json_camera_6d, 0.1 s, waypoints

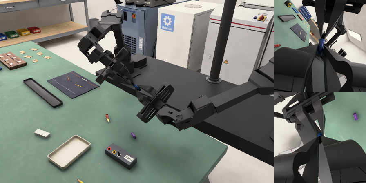R -22 -33 766, 74 63 22, -67 73 16, 5. L 8 -7 769, -58 -47 67, 64 -77 1, 12. Camera 587, 0 -85 -53
{"right": {"position": [-0.022, -0.033, 0.766], "rotation": [0.060, 0.272, -0.961, -0.667, 0.727, 0.164], "gripper": 0.005}, "left": {"position": [0.008, -0.007, 0.769], "rotation": [-0.507, -0.433, -0.745, 0.640, -0.769, 0.011], "gripper": 0.012}}

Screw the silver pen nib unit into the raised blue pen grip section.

{"right": {"position": [-0.021, -0.033, 0.766], "rotation": [-0.085, 0.427, -0.900, -0.663, 0.650, 0.370], "gripper": 0.000}, "left": {"position": [0.008, -0.009, 0.770], "rotation": [-0.510, -0.426, -0.747, 0.638, -0.770, 0.003], "gripper": 0.008}}
